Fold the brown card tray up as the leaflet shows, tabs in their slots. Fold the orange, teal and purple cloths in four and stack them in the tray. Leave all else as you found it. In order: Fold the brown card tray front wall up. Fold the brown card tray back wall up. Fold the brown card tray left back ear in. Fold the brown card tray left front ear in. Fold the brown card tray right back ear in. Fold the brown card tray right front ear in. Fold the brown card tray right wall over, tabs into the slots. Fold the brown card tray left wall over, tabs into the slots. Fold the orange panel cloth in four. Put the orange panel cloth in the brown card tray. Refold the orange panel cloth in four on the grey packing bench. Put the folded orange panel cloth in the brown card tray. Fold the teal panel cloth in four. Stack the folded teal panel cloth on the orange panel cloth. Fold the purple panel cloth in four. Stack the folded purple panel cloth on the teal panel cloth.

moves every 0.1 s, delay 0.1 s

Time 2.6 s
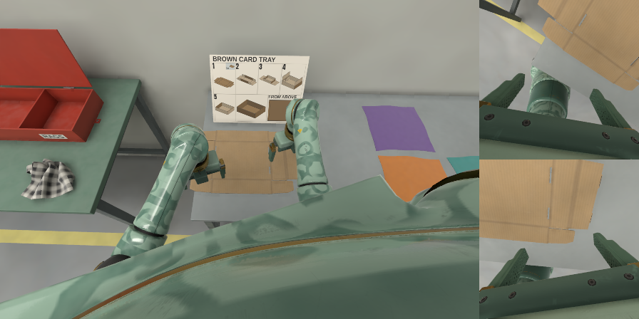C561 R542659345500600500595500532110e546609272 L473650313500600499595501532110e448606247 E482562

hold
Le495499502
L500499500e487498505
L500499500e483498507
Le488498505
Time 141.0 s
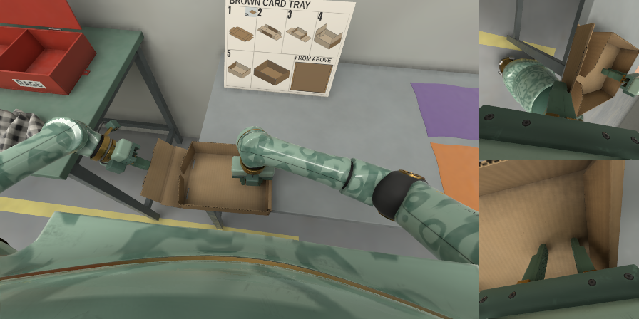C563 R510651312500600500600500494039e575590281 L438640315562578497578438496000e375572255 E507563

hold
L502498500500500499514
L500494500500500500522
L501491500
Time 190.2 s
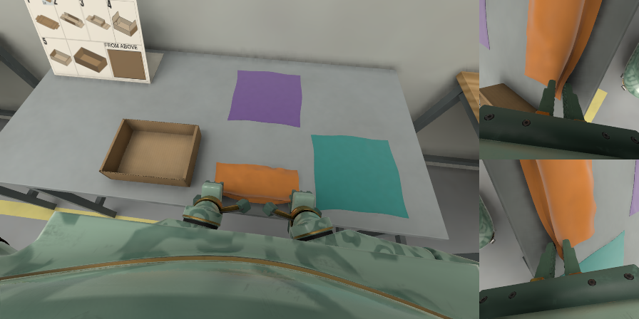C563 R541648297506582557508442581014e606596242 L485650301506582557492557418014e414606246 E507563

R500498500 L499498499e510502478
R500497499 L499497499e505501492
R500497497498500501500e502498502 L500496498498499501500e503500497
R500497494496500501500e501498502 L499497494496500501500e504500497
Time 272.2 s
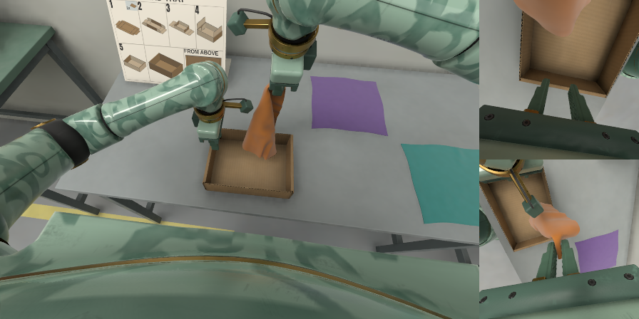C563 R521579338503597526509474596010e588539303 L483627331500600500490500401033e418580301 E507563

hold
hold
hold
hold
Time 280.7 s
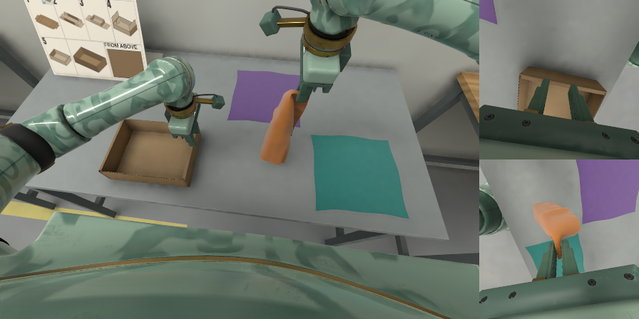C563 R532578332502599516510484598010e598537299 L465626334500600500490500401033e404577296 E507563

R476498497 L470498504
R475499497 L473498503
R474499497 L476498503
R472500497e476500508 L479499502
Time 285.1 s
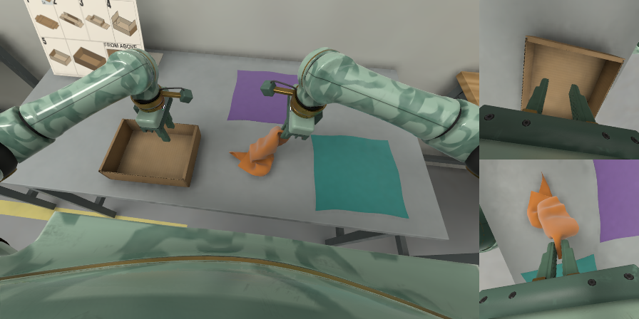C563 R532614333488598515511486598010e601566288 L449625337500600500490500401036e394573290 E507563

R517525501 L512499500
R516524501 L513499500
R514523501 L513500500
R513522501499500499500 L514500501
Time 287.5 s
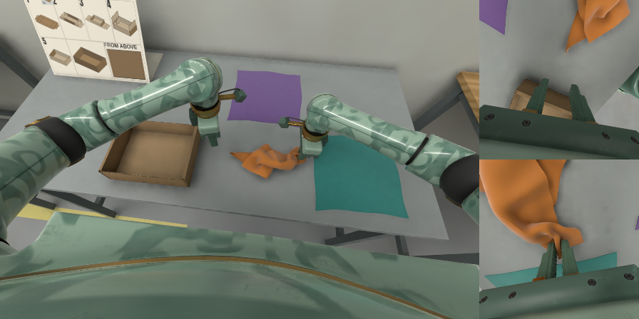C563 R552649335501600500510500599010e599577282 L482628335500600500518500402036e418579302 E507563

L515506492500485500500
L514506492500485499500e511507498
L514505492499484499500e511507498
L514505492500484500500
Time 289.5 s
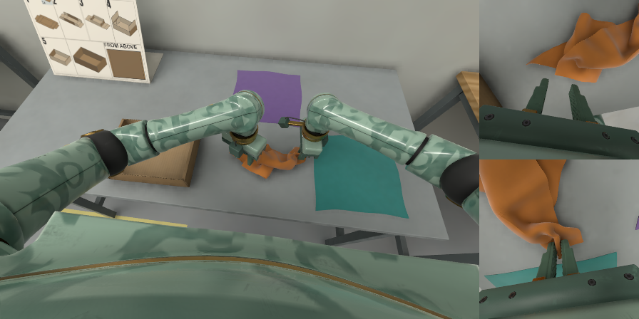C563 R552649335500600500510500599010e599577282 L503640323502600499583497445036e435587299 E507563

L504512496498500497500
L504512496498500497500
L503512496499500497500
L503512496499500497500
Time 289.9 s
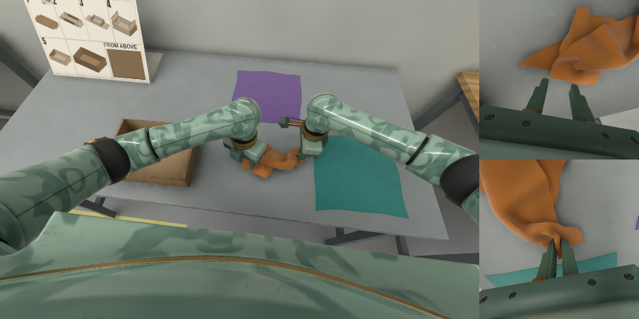C563 R552648335500600500510500599010e599577282 L505645322506600495583492445036e435589297 E507563

L503512496498500497500
L503511497498500497500
L502507498
L501502499500500499500
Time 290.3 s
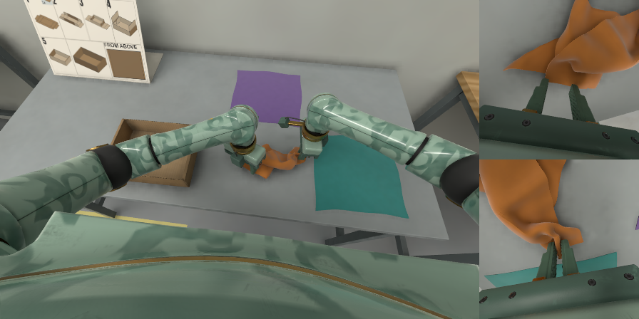C563 R552648335500600500510500599010e599577282 L507651320511599493582487445036e435592294 E507563

hold
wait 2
L499500500
L500501500
hold
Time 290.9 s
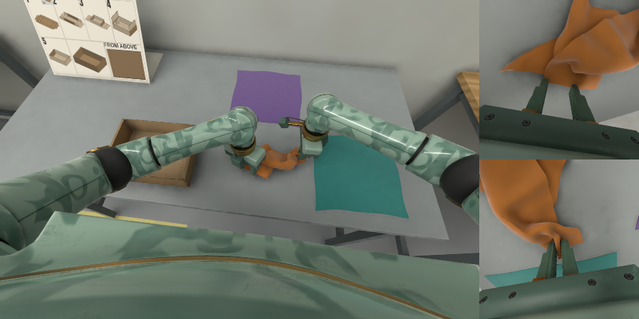C563 R552649335500600500510500599010e599577282 L507651320512599492582486445036e435592294 E507563

L500501499
hold
L500501499
L499501498500496500500
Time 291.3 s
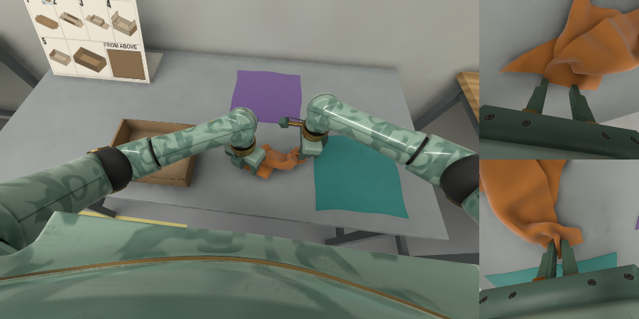C563 R552649335500600500510500599010e599577282 L507652320512599493582486445036e435592294 E507563

L498501496500492500500
L497500495500491500500
L497501495500491500500
L497501495500491500500
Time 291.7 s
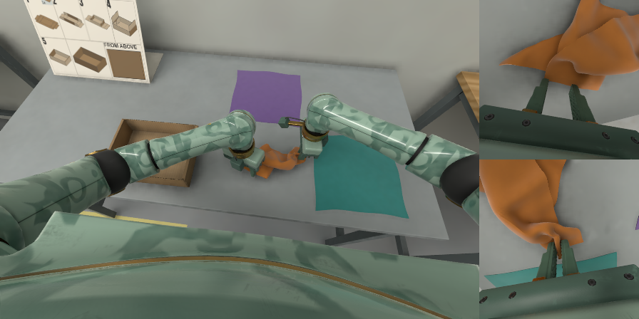C563 R552648335500600500510500599010e599577282 L506653319512599494587486453036e434593292 E507563

L498501495500491500500
L498501495500491500500
L498501495500491500500
L498501495499491500500
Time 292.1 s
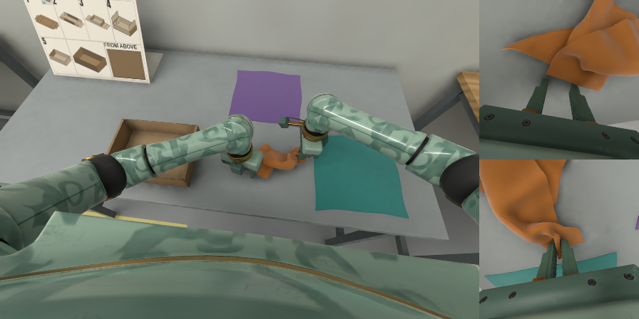C563 R552649335500600500510500599010e599577282 L505653317513599496593486465036e432594290 E507563

L498501494499491500500
L498501493500491500500
L498501493500491500500
L498501493499491499500
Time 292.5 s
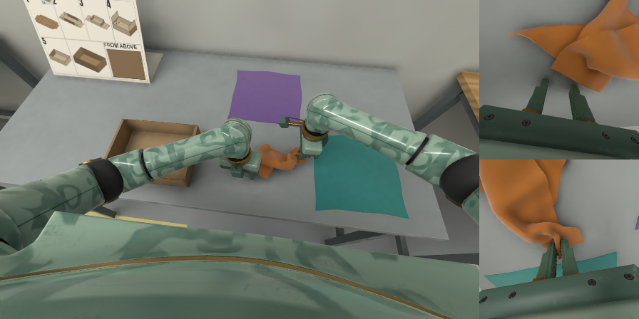C563 R552649335500600500510500599010e599577282 L504653315513599498597487478036e431596288 E507563

L498501493499491500500
hold
L500501497499498500500
hold
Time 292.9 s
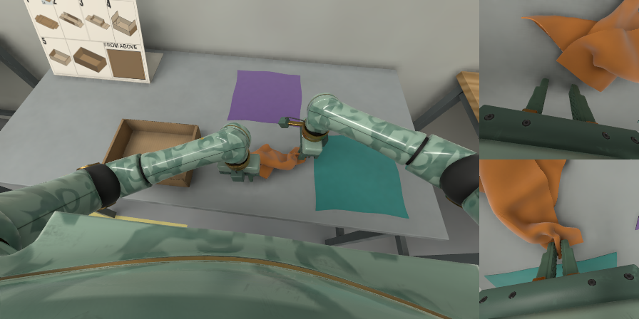C563 R552649335500600500510500599010e599577282 L504653313513599499599487489036e430597286 E507563

hold
L500493500501505501503
L501486501501510503506
L501485504502512505500
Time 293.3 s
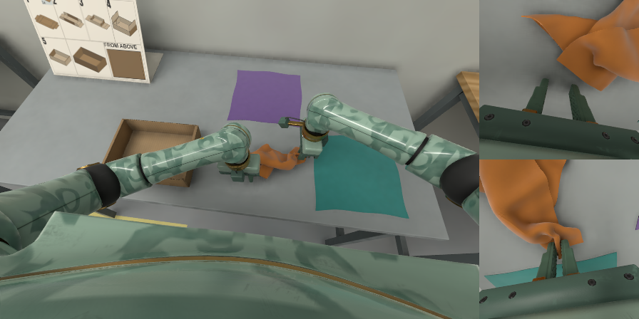C563 R552649335500600500510500599010e599577282 L504652313513599499598487487038e430596287 E507563

L502489505502511505500
L503493506501511503500
L504496507500511502500
L505499508501510503500
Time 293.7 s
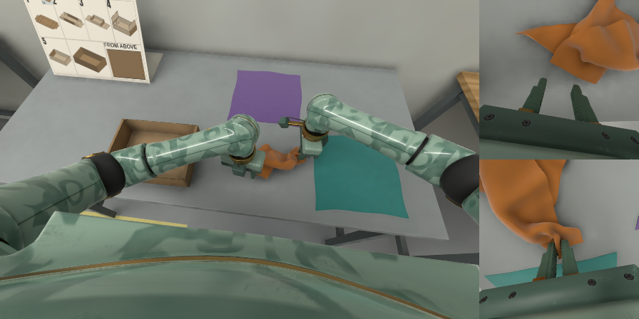C563 R552648335500600500510500599010e599577282 L505647315507600499595493470042e433593292 E507563

L506499510501510503500
L505499510501510502500
L505498509501510502503
L504499507501510502500
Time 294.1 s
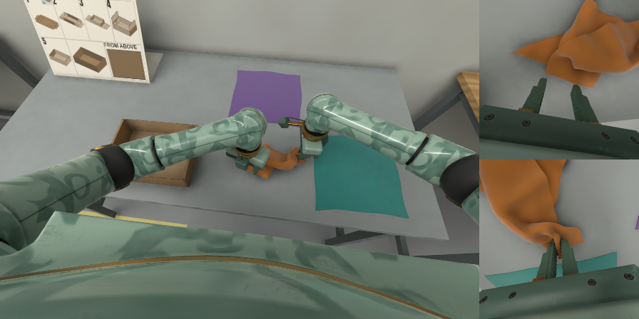C563 R552649335500600500510500599010e599577282 L507647319503600500590497456042e437591295 E507563

L502500505501509502500
L501501502500506501500
L500503501
L500506501
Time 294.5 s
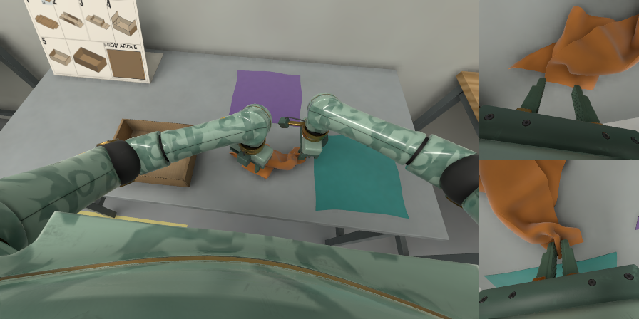C563 R552649335500600500510500599010e599577282 L508647321500600500583500444045e440590296 E507563

L500508500
L500509499
L500509500
L500506500
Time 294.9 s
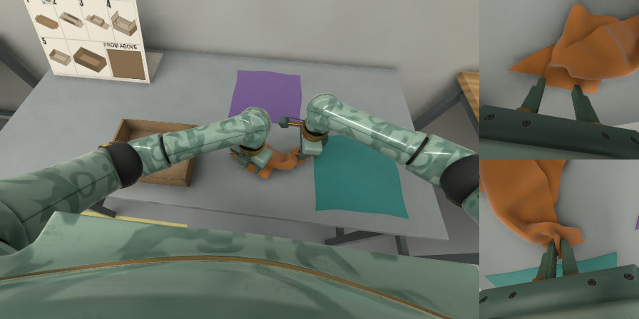C563 R552649335500600500510500599010e599577282 L508650322500600500583500444045e441591296 E507563

hold
L500500500501500500497
L499499500501500500496
L499499500500500500500
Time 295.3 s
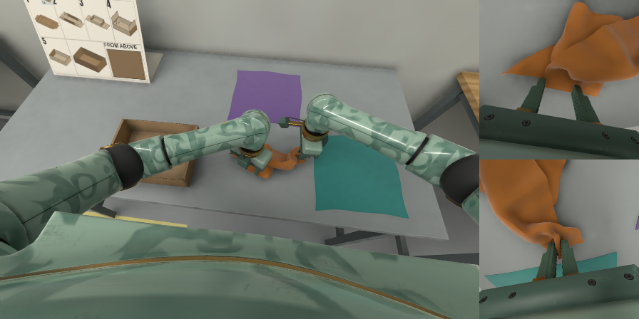C563 R552648335500600500510500599010e599577282 L508652322500600500583500444042e441591295 E507563

L500500500500500500503
hold
L500499499
hold
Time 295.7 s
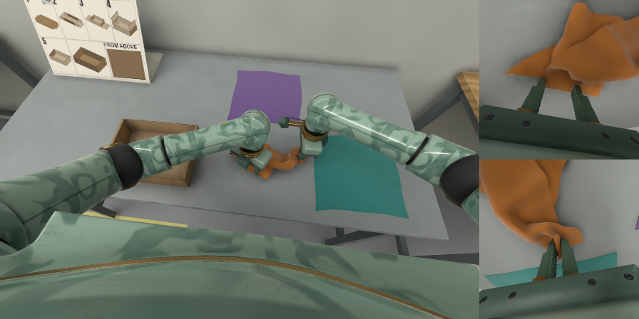C563 R552649335500600500510500599010e599577282 L508652322500600500583500444044e441591295 E507563

hold
L500500500
L500501500
L500502500
L500503499
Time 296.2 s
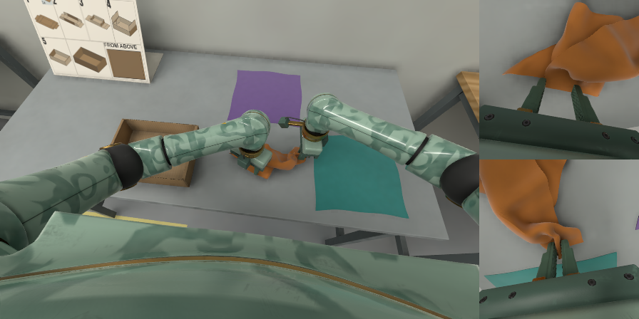C563 R552649335500600500510500599010e599577282 L508652322500600500583500444044e441591295 E507563

L500503499
L500503499
L500504499
hold
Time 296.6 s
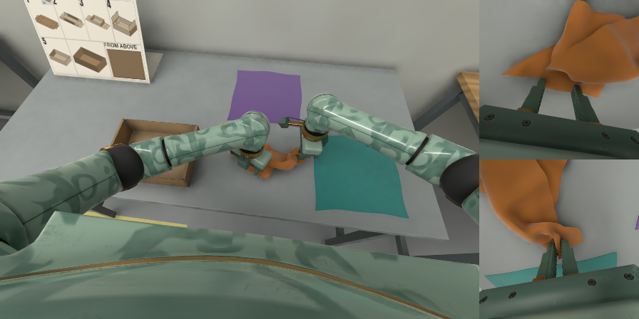C563 R552648335500600500510500599010e599577282 L508653322500600501583500444044e441592295 E507563

hold
L500503499499500500500
L499503499499500499500
L499503499499500499500
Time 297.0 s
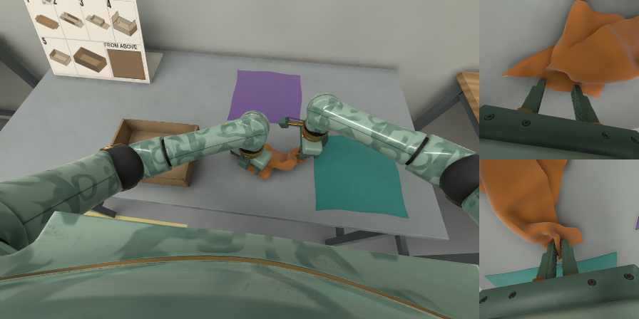C563 R552649335500600500510500599010e599577282 L508653322501600500583499444044e441592295 E507563

hold
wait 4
L500503499499500500495
L501503499
L501503498499500500490
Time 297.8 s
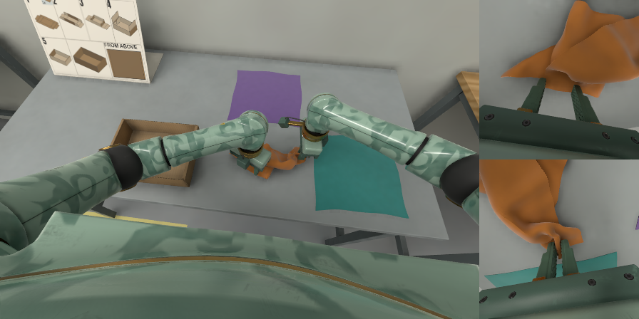C563 R552648335500600500510500599010e599577282 L508653322502600499583498444039e441592295 E507563

L501503497
L501503497500500501496
L502503497
L502503497500500500495
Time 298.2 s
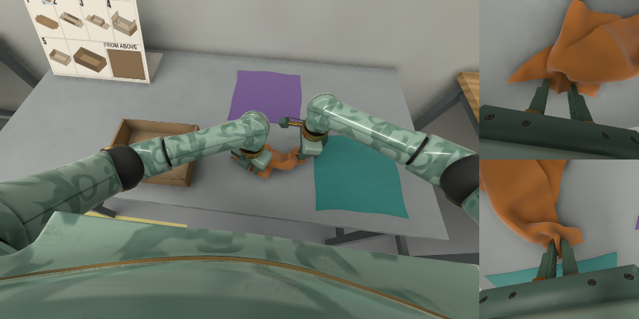C563 R552648335500600500510500599010e599577282 L509653322502600500583498444031e441592295 E507563

L502502497
L501503498499500500495
L502503498
L501503497500500501495
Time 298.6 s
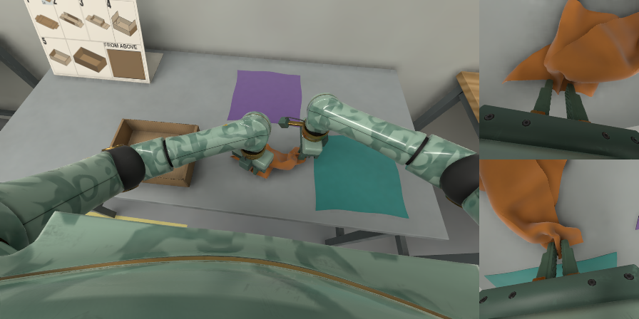C563 R552648335500600500510500599010e599577282 L510653321502600499583498444022e442592295 E507563

L502503497
L501503498499500500495
L501503498499500500500
L501503498500500500496
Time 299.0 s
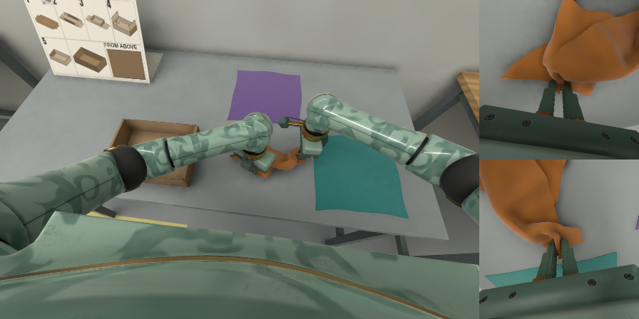C563 R552648335500600500510500599010e599577282 L511653320502600499583498444013e443592294 E507563

L501503497
L501503497499500501496
L501503497
L502503497
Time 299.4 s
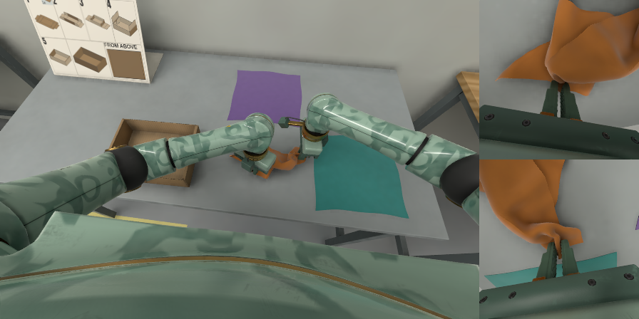C563 R552648335501600500510500599010e599577282 L511653320502600499583498444007e443592294 E507563

L502503497500500500500
hold
L501503498
hold
hold
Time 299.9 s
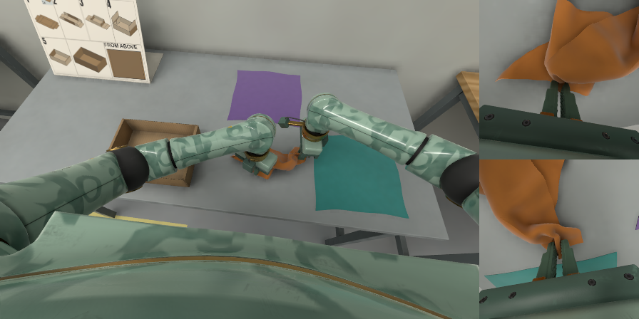C563 R552648335501600500510500599010e599577282 L512653320502600500583498444007e444592294 E507563

hold
L498497499
L496490500500500501500
L495486502501500501495
L495485503
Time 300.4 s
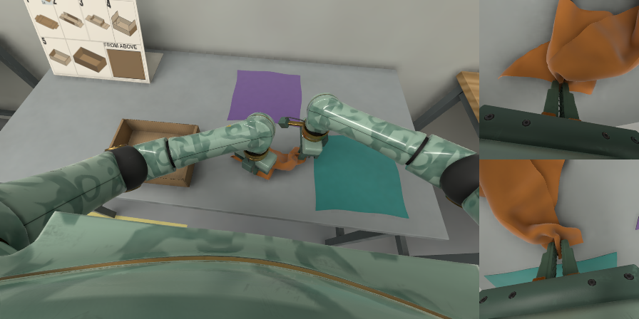C563 R552648335500600500510500599010e599577282 L511651319501600499583499444004e443592295 E507563

L495485503500502501500
L495484503500505501500
L495485503500506500500
L495484503500505500500
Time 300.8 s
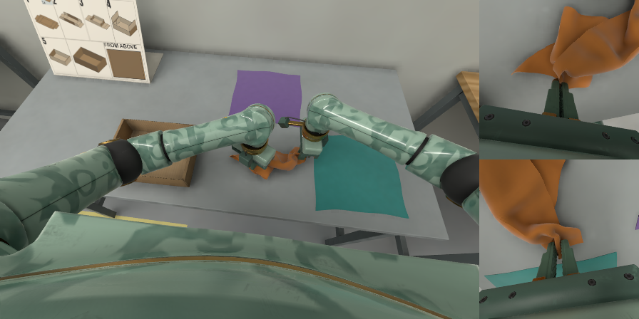C563 R552648335500600500510500599010e599577282 L509645321500600500581500441003e441589297 E507563

L494484503500505500500
L494485504500506500500
L494484505500506501500
L495485504500505501500
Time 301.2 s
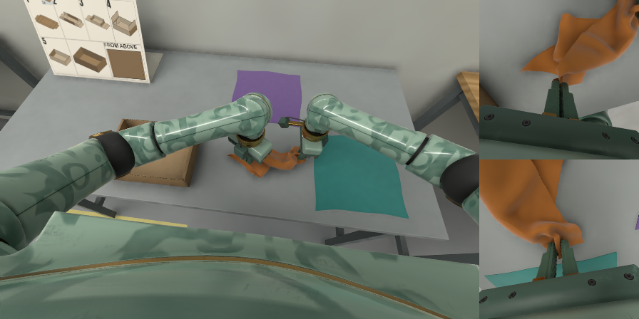C563 R552648335500600500510500599010e599577282 L507638322501600501576500435003e438587300 E507563

L497491502500503500500
L499497500
hold
hold
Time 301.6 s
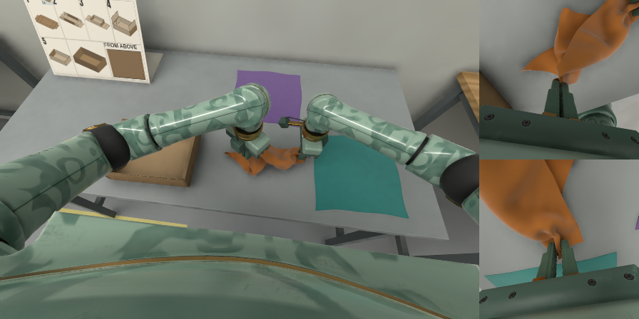C563 R552648335500600500510500599010e599577282 L505634324500600500573500431003e437584302 E507563

hold
hold
R499490500501500500500 L496493504500506500500
R497480500 L492485508501511501500
R496476500501500500500 L491482509501512501500
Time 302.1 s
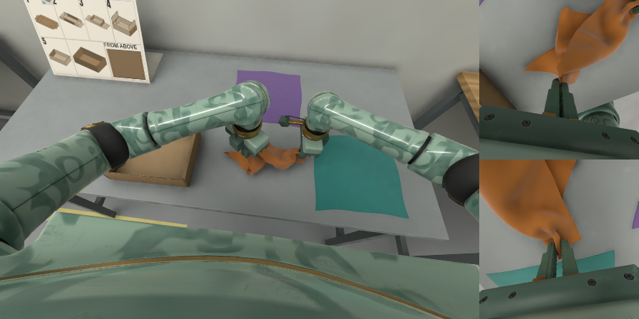C563 R551645335500600501511499599010e599576282 L504632325500600501568500427003e436584302 E507563

R497477500501500500500 L491483508501512500500
R497478500 L491483508501512500500
R497478500501500500500 L492483508501513501500
R497477500 L492483508501513501500
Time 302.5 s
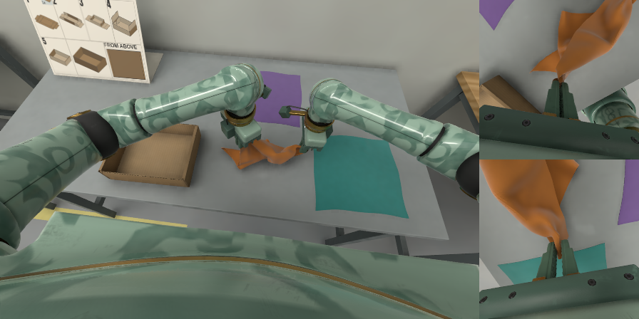C563 R550636335500600502510498599010e602572284 L500624329500600502554502416003e432579305 E507563

R497478500501500500500 L493483507501512500500
R497478501 L493482507502512500500e495493504
R498478500501500499500 L493482506502512501500e496493504
R498478500 L494483505501512501500
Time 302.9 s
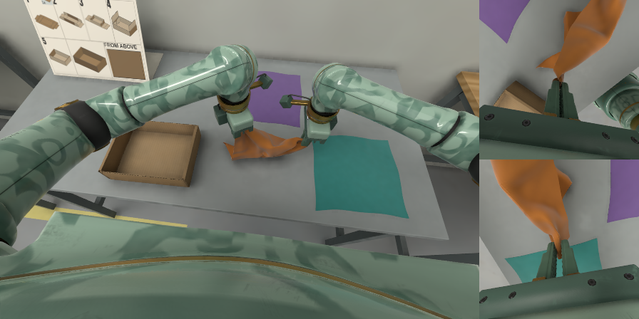C563 R549626335500600504510496599010e604568286 L497617332500600504537504407003e430575308 E507563

R498478500501500500500 L495482505501512501500
R498478500501500500500 L495482505501509500500
R499478500501500500500 L495482504501507500500
R499479500501500500500 L495482504501506501500
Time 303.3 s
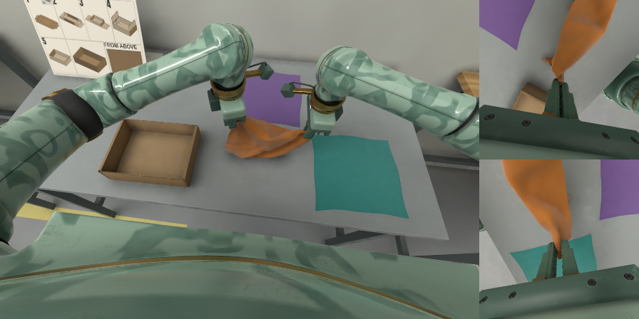C563 R548616335501600506510494599010e605563287 L495609334501600506522505403003e428571310 E507563

R498479500501500500500 L495482504502505501500
R498479500501500500500 L495482504502505500500
R498479500501500500500 L496481504502506500500
R499479500502500499500 L496481504501506501500e498489504
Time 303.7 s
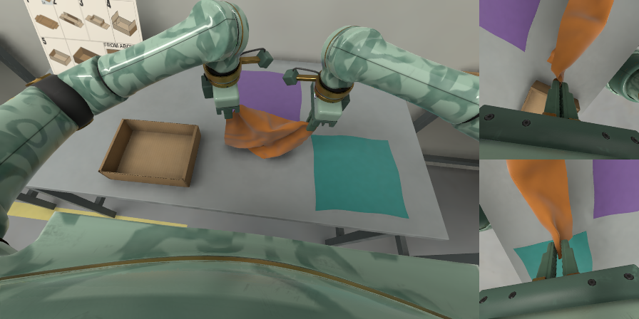C563 R547607335501600508510492599010e606557289 L493601336501600508513508401003e426566312 E507563

R499479500 L496482503501506501500e498490504
R499480500501500500500 L496482503502506501500e497488504
R499480500501500500500 L496482503502505501500e497487505
R499479500 L497481502501505500500e497487504
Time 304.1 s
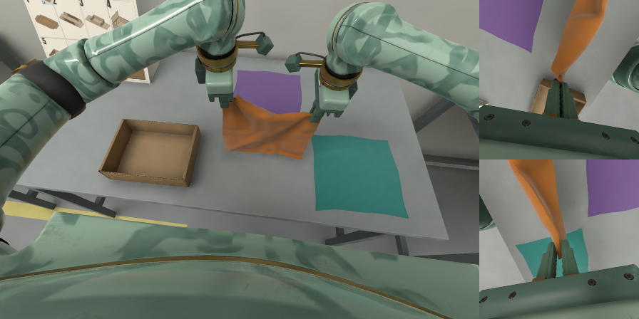C563 R547598336501599510510490599010e607552291 L491593338500599510504510401003e424561314 E507563

R499480500501500500500 L497481502501506500500e498487504
R499479500502500500500 L497480502501506501500e498486504
R500480500 L497481501502506501500
R500480500501500500500 L498481501502506501500
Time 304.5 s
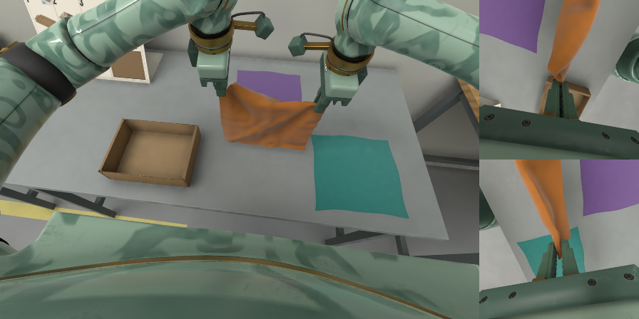C563 R546589335501599513510487599010e607546292 L490585339501599512496512401003e423555316 E507563

R499481500501500500500 L499482501501505500500
R500488500 L499488500501503500500
R500496499
hold
